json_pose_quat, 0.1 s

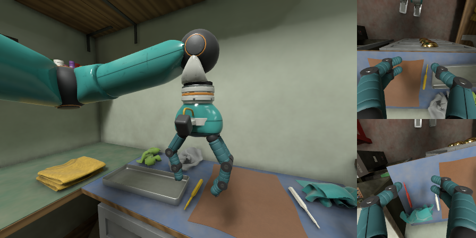R 500 -144 965, 0 0 -100, 0 100 0, 60, tips 0 -39 146, 12 38 147, -12 38 147. L 400 157 967, 1 0 -100, -14 99 0, 60, tips 0 39 146, 12 -38 147, -12 -38 147. Base. Head 34 6. Camera 184 52 1108, 82 56 -10, 57 -82 0
{"right": {"position": [0.500, -0.144, 0.965], "rotation": [0.000, 0.001, 1.000, -0.001], "gripper": 0.060, "thumb": [0.000, -0.039, 0.146], "index": [0.012, 0.038, 0.147], "middle": [-0.012, 0.038, 0.147]}, "left": {"position": [0.400, 0.157, 0.967], "rotation": [0.003, -0.069, 0.998, 0.000], "gripper": 0.060, "thumb": [0.000, 0.039, 0.146], "index": [0.012, -0.038, 0.147], "middle": [-0.012, -0.038, 0.147]}, "base": [0.000, 0.000, 0.000], "head": [0.602, 0.099]}

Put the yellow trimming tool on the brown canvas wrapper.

{"right": {"position": [0.503, -0.149, 0.962]}, "left": {"position": [0.402, 0.152, 0.967], "rotation": [0.003, -0.016, 1.000, 0.000], "thumb": [0.000, 0.040, 0.146]}}
